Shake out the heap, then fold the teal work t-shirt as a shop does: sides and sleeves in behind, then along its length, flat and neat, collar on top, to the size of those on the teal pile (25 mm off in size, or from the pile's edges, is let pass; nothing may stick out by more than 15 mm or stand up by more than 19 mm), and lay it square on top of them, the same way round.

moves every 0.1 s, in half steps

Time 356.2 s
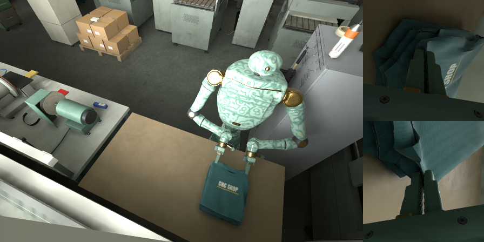C554 R571801372472564429476423441004e528754453 L620800354478564426483423438003e702746390

hold
hold
R497496497500500500509 L500496498500500500511
R497494495500500500518 L499492494500500500520
R499494494 L498492492
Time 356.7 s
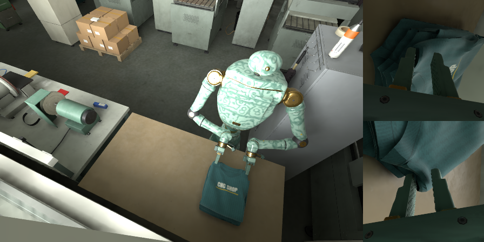C554 R571800371472564429476423441022e528754453 L620800353478564427482423438023e702745390

R499496496500500500506 L499494494500500500506
R500496500 L500496500
R501496506 L503496505
R505496513 L505496513
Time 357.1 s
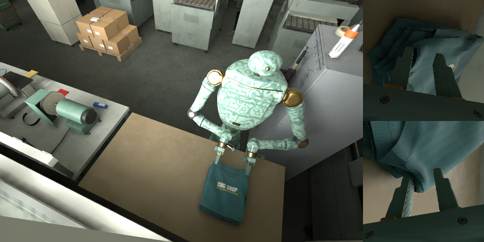C554 R571799371472564429476423441028e528754453 L620799353478564427482423438029e703745390

R506494517 L506494517
R509492520 L507494521
R510492522500500500503 L510490522500500500503
R510486522 L510484522
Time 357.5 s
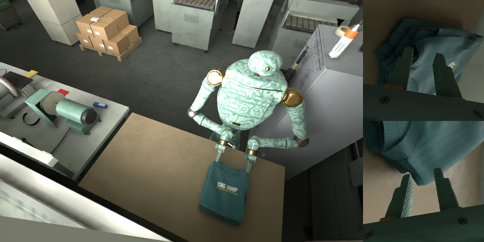C554 R572798376472564429476423440031e528755455 L622797357478564427483424438032e705746392

R507478519 L507478519
R505470513 L503470514
R504462507e500500498 L502462508
R502456501 L500458502
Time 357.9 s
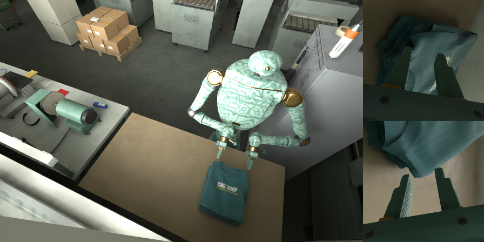C554 R574791379472564429476423441031e528756457 L623791361478564427483424438032e707745393

R499456496 L500458498e501492489
R499462494 L499462494
R498470492 L496470493
R499484494 L497484495
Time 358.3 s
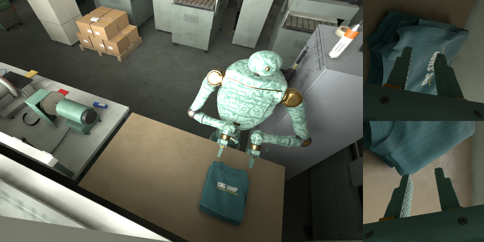C554 R573783378472564429476423440031e528756456 L623783360478565427482424438032e707744391

R500494498
hold
hold
R498498500502498501500 L500498498500504498500
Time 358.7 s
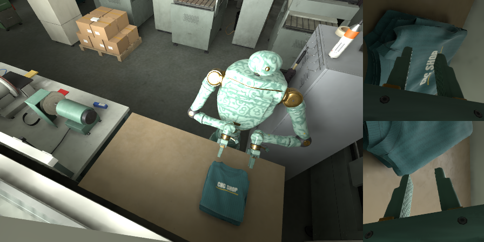C554 R573783377472564429476423440031e528756456 L622782359478564427482424438032e707744391

R497496497503496505500 L499496496499506494500
R496494493506490509500 L500492490500510490500
R494490491509486512500 L498490484500516485500
R491488488512484514500 L499488482500520484500
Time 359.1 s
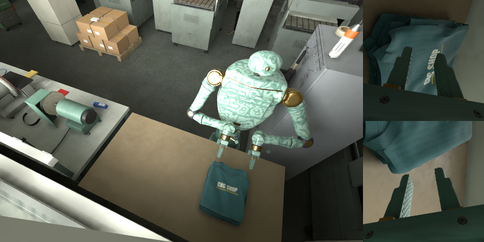C554 R572781376473566430487425435031e527754454 L622781357477566428469425441032e707741388

R490486484514480515500 L499486480499522482500
R488486484515480517500 L498486476501524479500
R488488484513480517500 L496486476501524479500
R487490483513480517500 L496488476499522480500
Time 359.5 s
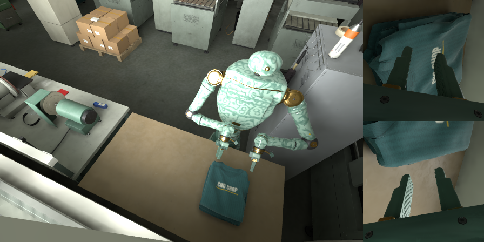C554 R570778372474569433507432427031e524751449 L622778352475569432448431449032e708735382

R489490480515480517500e482472469 L494490477499524480500
R489490480515480517500e483472467 L494492475501524479500
R488492478515480517500 L494494475501522479500
R488496478513480517500 L492496475501522481500
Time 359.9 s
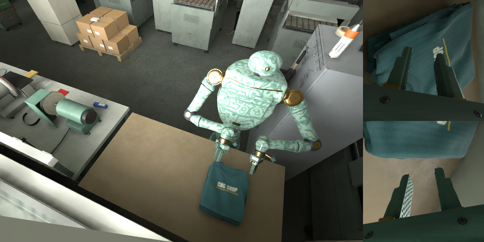C554 R567777367475573437527443423031e521745442 L620777346475573436430441460032e707730377

R490496478512478516500 L490496476499524482500
R490498478514478513500 L490498476499524482500
R489500474514478513500 L487498474499524482500
R489500474512476514500 L487498472499524482500e486474477
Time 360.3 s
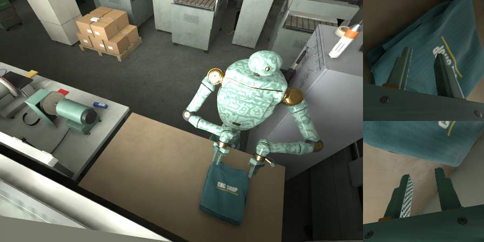C554 R565777363476576439544453424031e518739437 L618777341474576440418450473032e705726373

R492500475511478512500 L489500474499524482500
R494498485508486506500 L494500485501514489500
R499498496
L500498502500500500500
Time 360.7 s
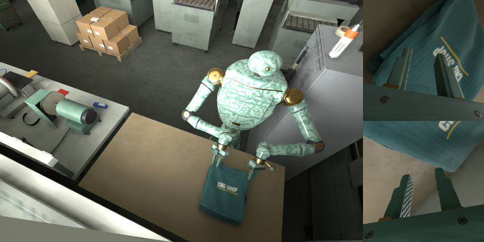C554 R564777359479578441555460427031e517736434 L617777337474578443411458483032e703722370

L500498502
R500498498500500502500 L500498498500502498500
R495500487506490507500 L495500487500512492500
R492500475509480510500 L490500476499520486500
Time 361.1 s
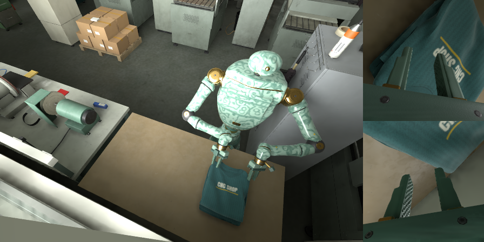C554 R563777358478578442558462428031e517735433 L616777336474578444409461486032e702722369

R488500470511478512500 L486500470499524482500
R488500470512476514500 L486500470499524482500
R488500470514476513500 L486500470499524482500
R488498468514476513500 L486498470499526482500
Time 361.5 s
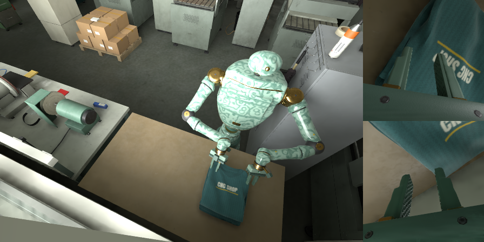C554 R560777350481582446575477438031e516729428 L613777328476582448403476506032e698718366

R487498466512476514500 L488498468499526482500
R487500464512476514500 L487500466499524482500
R487500464511478512500 L487500466499524482500
R489498466511478512500 L485498467499524482500
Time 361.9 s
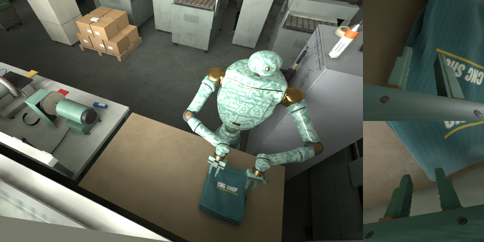C554 R558778342481585450587490451031e518724423 L610777321479585451404490525032e693715362

R490498468511478512500 L488498468500522484500
R491498471509482510500 L489500474500518485500
R493500481506488507500 L492500484500514490500
R495498489503492503500 L495498489499508494500
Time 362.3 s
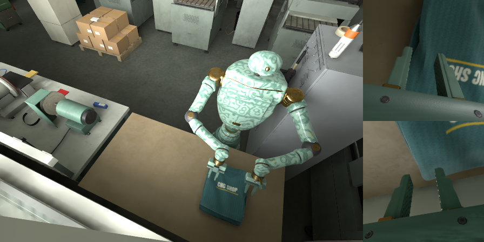C554 R556778336481586453592499462031e521721419 L608778315481587454407500537032e687713360

R499498496502496501500
R500498500
hold
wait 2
R500498500 L500498500
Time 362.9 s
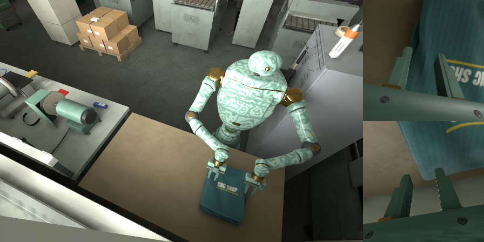C554 R556777336482587454593500463031e522720418 L607778315481586453407500538032e686713360

Re495504497 L500496500e503502495
Re491510496 Le504506493
Re491516496 Le506512492
Re490516494 L500496500500502500500e506514492
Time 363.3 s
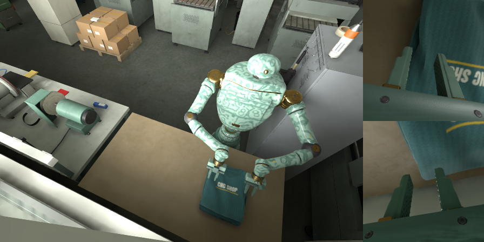C554 R556778336482587454593500463031e520722417 L607777315481587454407500538032e687714359

R500496502e490518494 Le506518492
Re488520493 L500496500e506520490
R500498500e487522491 Le505520488
Re487524489 L498498500e505522488
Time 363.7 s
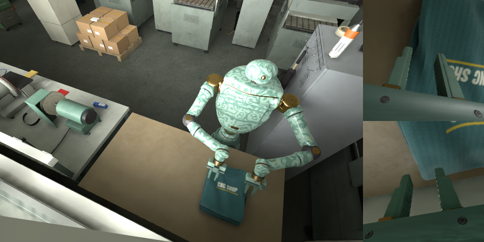C554 R556777336482587454593500463031e518727416 L608777315481587454408500538032e689719357

Re489524488 Le505522488
Re489524488 Le505522488
Re489524488 Le503522489
Re491522488 Le503522489
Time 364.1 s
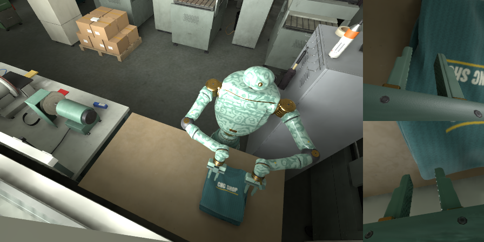C554 R556777336482587454593500463031e515732413 L607777315481586454408500538032e690724355

Re491520488 Le503520489
Re491518488 Le501520489
Re493516489 L498500500e502518491
R500500500e494514491 Le500514492
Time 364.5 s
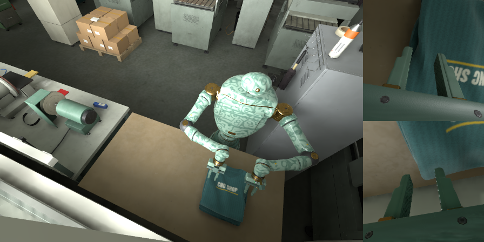C554 R556777336481587454593500463031e513736411 L607777315481587454408500538032e690728352

Re496512493 Le500512494
R502502501e497510495 Le501510496
Re497506497 L500502502
hold
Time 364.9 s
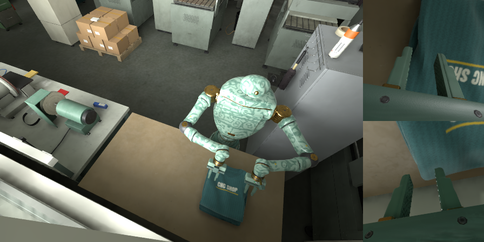C554 R556778336481587454593500463031e512739410 L607778315481587454408500538032e690730351

hold
hold
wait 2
R497502495 L497500495
R495502487498500500500 L495502487
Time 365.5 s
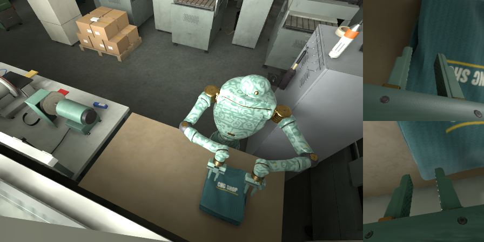C554 R555778335481587454593500463031e512739409 L607777314481587454408500538032e690730351

R489504474 L487504474499500502500
R486504460498500500500 L482506463
R482506451 L478508454
R480508445496500501500 L477508448498498500500
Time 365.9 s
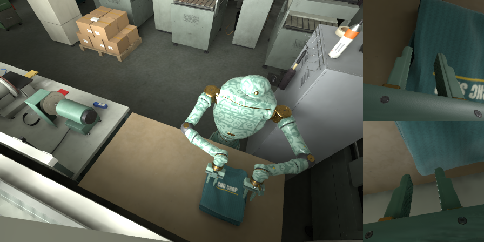C554 R553779327481586453593500463031e516739407 L603779307480586453408500538032e685732350

R478508444 L476508444496498501500
R478506444496500501500 L474508445
R479506441494500501500 L474508447497500503500
R479506441 L476508446
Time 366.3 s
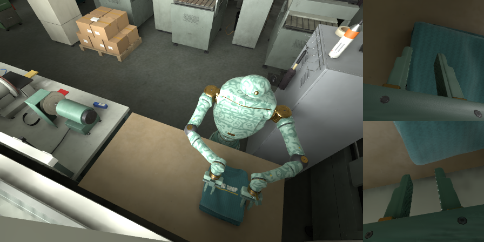C554 R548781314480585451593500463031e522739404 L598781294480585452407500537032e676733349

R481504449496500501500 L477508450496500501500
R483502457 L482506459496500501500
R488502470496500501500 L487504472
R494500483 L492500484
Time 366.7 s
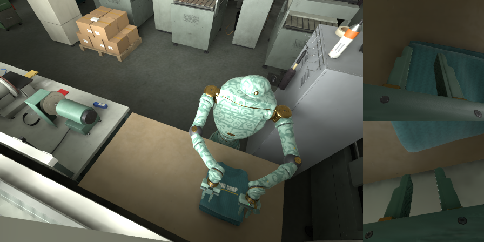C554 R544782305480585450593500462031e529738400 L594782285480584450407500537032e668734349

R498500492 L496498493
L500498498
hold
hold
hold
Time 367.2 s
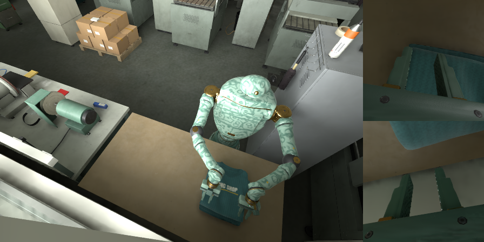C554 R544782303480584449593500462031e530737400 L593782284480584450407500537032e667735349

R498502500 L498502500
R500506498502500500497 L498508499500500500497
R499514494 L497516497502500500500
R498522492504500499500 L495522495504500499500
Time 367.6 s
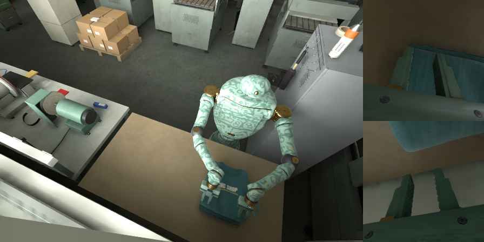C554 R543785302480585451593500462028e532738399 L592785283480585451407500537029e665735349

R498528492506500499500 L492528494506500499500
R497530495506500499500 L492532494506500499500
R497532497505500497500 L495532497506500499500
R500534498 L498532499503500497497
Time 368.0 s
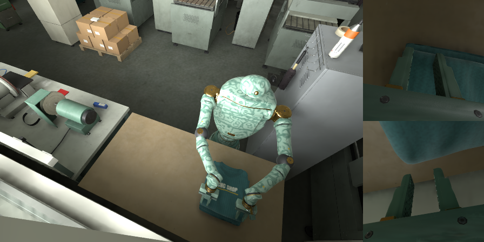C554 R543792301482587455593500462028e538738397 L591792281481587455407499537029e660738350

R500532498502500500497 L500534498501500498500
R500532498 L500534498
R500528498 L500528500
R500526500 L500526502
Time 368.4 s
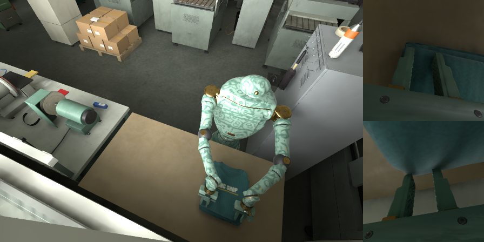C554 R543799300482587455593500462025e543740396 L590799281482587455407500537026e656741352

R500518502 L500518502
R500510500 L500510500
R500504500 L500506500
hold
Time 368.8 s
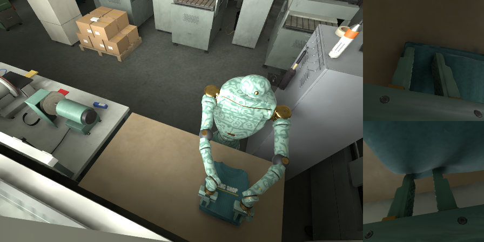C554 R543801300482587455593500462025e546741396 L590801281482587455407500537026e656742352

hold
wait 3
R500504500 L502504501
R500506500 L502508501
R500508500 L502510500
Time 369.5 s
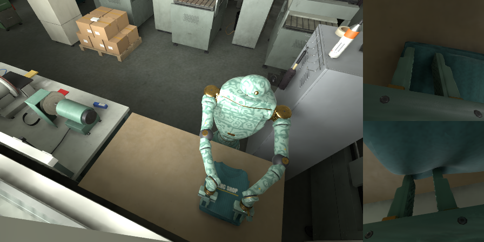C554 R543802300482587455593500463025e546741396 L590802281481587455407500537026e656743352

R498510500 L502512500
hold
L502510501
hold
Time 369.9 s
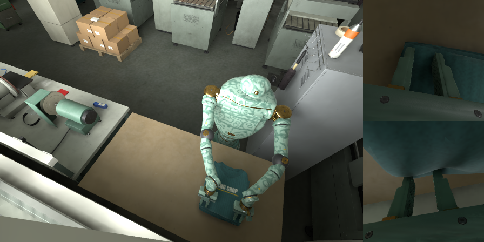C554 R543803300482587455593500463026e548741396 L590802281481587454407500537026e656743352

hold
hold
R499498502 L502504500
R499492502 L502498501
R499480502 L502484501
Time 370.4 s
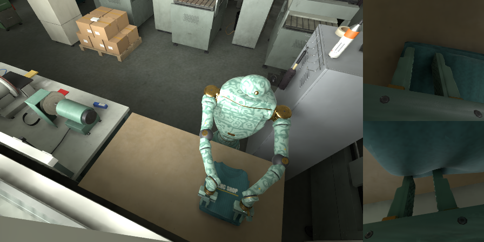C554 R543802300482587455593500462025e546741396 L590802281481587455407500537026e656743352

R503468503 L503470503
R501460506 L501462506
R502460508 L501460506e515476492
R502462508 L503460505
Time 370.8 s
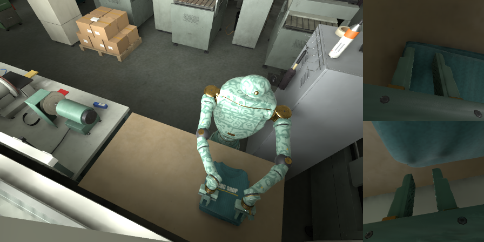C554 R543794301482587455593500463025e539740397 L591795282482587455407500537026e659739351

R504466507 L504464507
R504474507 L504474507
R501482506 L501482506
hold
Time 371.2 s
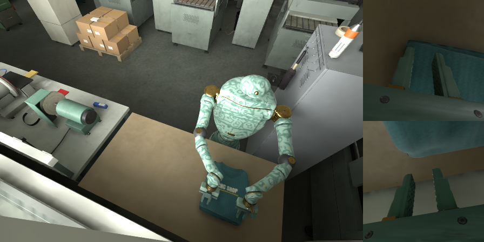C554 R543789303482587455593500462025e536739398 L591789283482587455407500537026e661736350

hold
R502500501
L500498502
R503500503500500500505 L501500504500500500505
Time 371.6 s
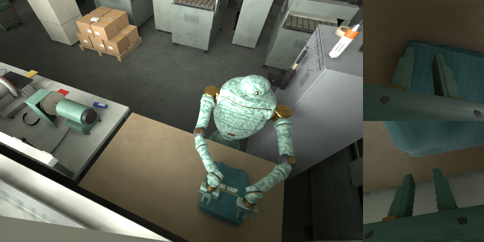C554 R544789303482587455593500462025e536739398 L591789283482587455407500537026e661736350

R508508515506500499500e495496503 L502508518506500499500
R517516527509500496504 L504516532512500497505
R520520530511500495500 L505518538513500495500
R518522531513500495500 L505520536511500495500
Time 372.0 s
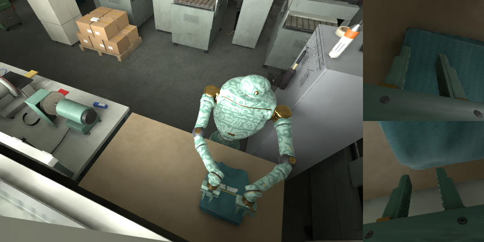C554 R547792307484590460593500463035e534740399 L592792289484591461407500537036e662737350

R511526518 L503526522
R504532507 L502532508504500499500
R500538502 L500536502
R500536500 L499532502
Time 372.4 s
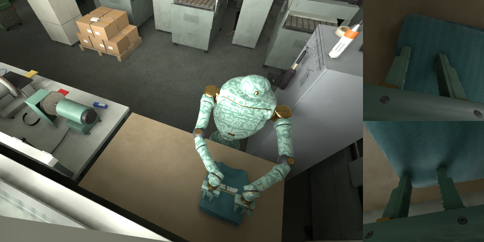C554 R548799309485592463593500463035e536743399 L593798291485592464407499537036e662740351

R500528502 L500524502
R500516502 L500516502
hold
R500502500 L500502500
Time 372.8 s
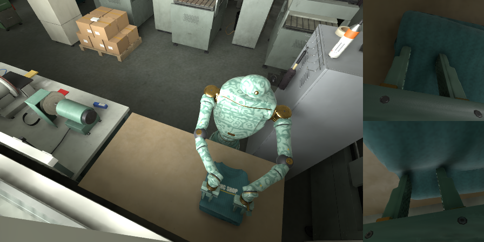C554 R548802309485592463593500462035e537744399 L593802292485592464407499537035e661742351

R500484500 L500486500
R500464502502500500500 L500470502
R505456511504500499500 L502460510502500500500
R510458522505500497500 L508460523505500497500
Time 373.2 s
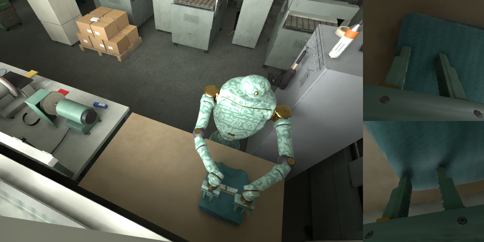C554 R548798310485592464593500463035e534742399 L593798292485592464407499537036e663739350

R516474537509500496500 L514474538509500496500
R520494548513500495500 L516492548513500495500
R516516539512500497500 L516514539511500495500
R508528523508500498500 L510528522
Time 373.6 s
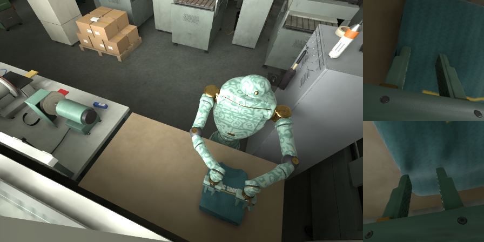C554 R552795318488595471593500463035e530743401 L596795301488595471407500537036e668738350

R505536511 L503534512504500499500
R501536504 L501532504
R500528502 L500524502
R500516502 L500514502
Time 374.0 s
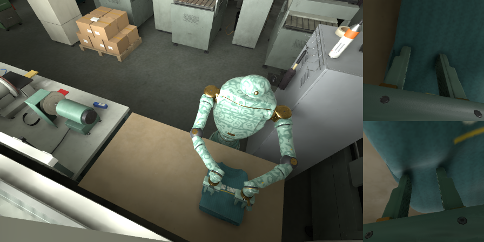C554 R552802320489595473593500463035e531747402 L596802302489596473407500537036e667742351

L500506502
R500502502 L500500500e500492498
R500484500 L500484500
R500466502 L500468502
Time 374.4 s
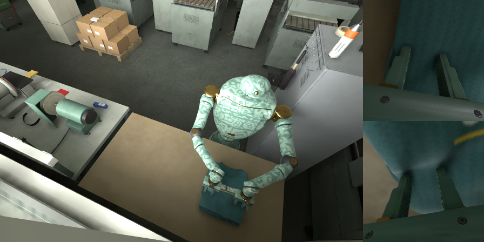C554 R552801320489595472593500463035e531746402 L596801302489596473407500537036e667740350

R503458512502500500500 L505460511502500500500
R508458523504500499500 L508460523504500499500
R516474539507500496500 L514472538506500499500
R520494548509500496500 L520494547509500496500
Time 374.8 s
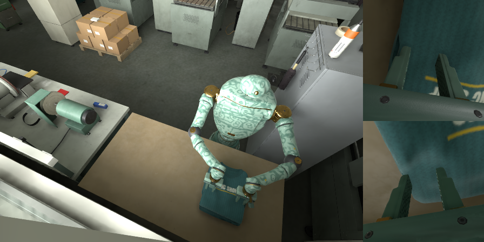C554 R554794324490596475593500462035e526744403 L598794307489596475407499537036e671737349

R516514539508500498500e486506510 L516514537507500496500
R510530522506500499500e495510505 L508528523506500499500
R504538509 L503534512
R501536504 L501532504
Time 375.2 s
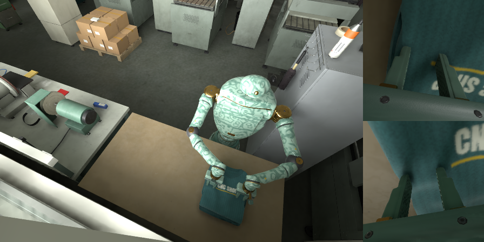C554 R556799330491597479593500463035e525747405 L601799312491597479407499537036e674739350

R500526502 L500522500
R500516502 L502514501
L500506502
R500500500 L500500500
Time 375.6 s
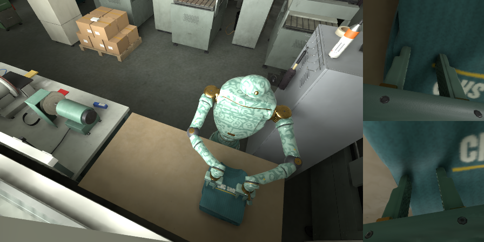C554 R556803330491597479593500462035e526749405 L601802312491597480407499537036e673741350

R500482500 L500484500
R500466502 L500468500
R500458502 L500460502
R500458502 L500458502
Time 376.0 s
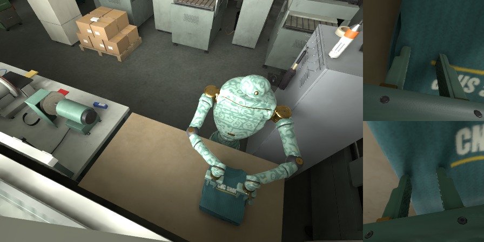C554 R556797330492597479593500463035e524746405 L601797312491597479407499537036e674738350

R500460500 L500460500
R500468500 L500470500
R500482500 L500482500
hold
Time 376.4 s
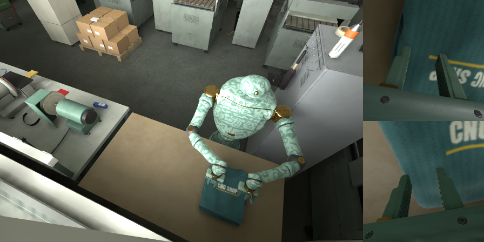C554 R556791330491597479593500463035e524743404 L601791312491597479407499537036e674735349

hold
hold
R507504521 L509506520
R515512542502500500500 L517512541
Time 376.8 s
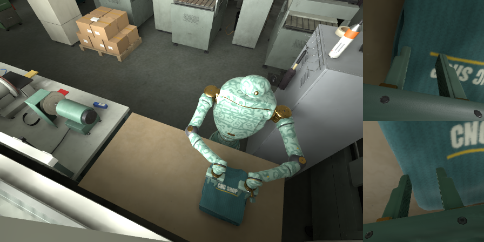C554 R557792333491597479593500463035e523743404 L602792315491597480407499537036e676735349

R519514551 L521512550501500498500
R518514547502500500500 L519514545
R511524528 L511522526
R504532509 L502530510
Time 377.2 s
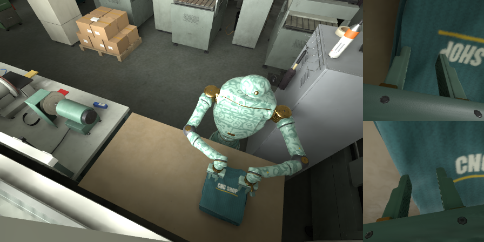C554 R560796341492598480593500463035e519746408 L605796323492598480407500537036e681737350

R502536501 L500534502
R500536502 L500532500
R500526502 L500524502
R500514500 L500514502
